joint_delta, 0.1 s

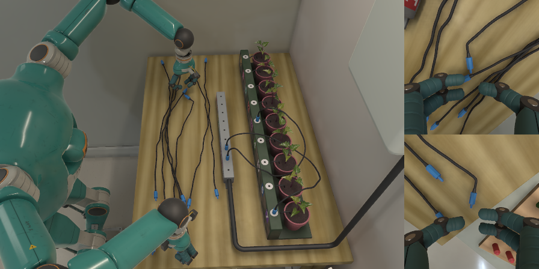R joints 129 85 -117 115 -77 66 -90, 448 -301 51, -4 -1 -100, 74 -67 -3, 18, tips 0 -18 129, 12 17 130, -12 17 131. L joints 129 84 -120 100 108 -67 63, 498 359 51, -4 2 -100, -86 -50 3, 19, tips 0 18 130, 12 -17 130, -12 -17 130. Torso joints 400. Base. Camera 504 -645 1009, 4 62 -78, 100 -7 -1

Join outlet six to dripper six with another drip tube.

R494486502489502495507501t500500500i500501500m500501500 L493486503490504505502501t500500500i500500500 B500500500
